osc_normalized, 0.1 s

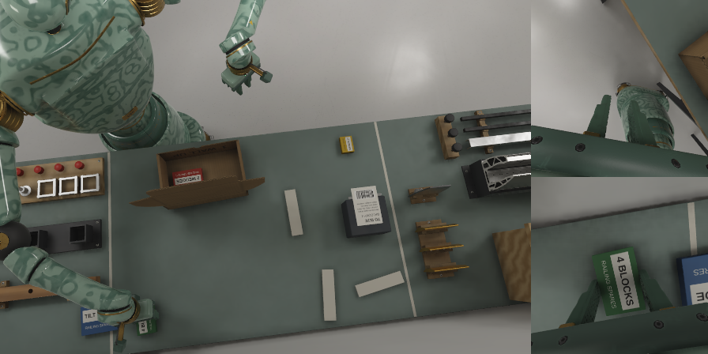R 661 -390 19, 22 -14 -97, -56 -83 -1, 55. L 391 296 142, 1 0 -100, 2 -100 0, 26. Base. Camera 823 -43 1160, -18 17 -97, 71 70 0

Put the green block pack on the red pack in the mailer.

[-0.002, -0.003, 0.119, 0.000, 0.000, 0.000, 0.05, 0.000, 0.000, 0.000, 0.000, 0.000, 0.000, 0.53, 0.000, 0.000, 0.000]
